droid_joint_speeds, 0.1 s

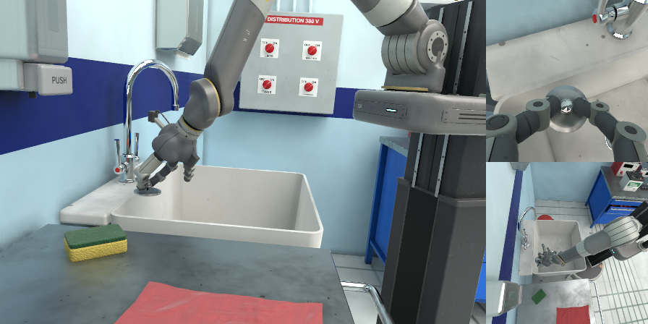R joints -12 52 -15 111 69 -20 77, 675 -122 364, 45 -42 -78, -68 -73 0, 14, tips 0 -20 175, 30 122 159, 0 17 177, -30 122 159. Torso joints 887. Camera 697 800 620, -27 -94 -21, -96 26 6

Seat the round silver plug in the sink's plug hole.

[0.43, 0.10, 0.39, 0.39, -0.59, -0.62, 0.94, 1.00, 0.000, 0.000, 0.000, 0.000, 0.000, 0.000, 0.000, 0.000, 0.000, 0.000, 0.000, 0.000, -0.001]
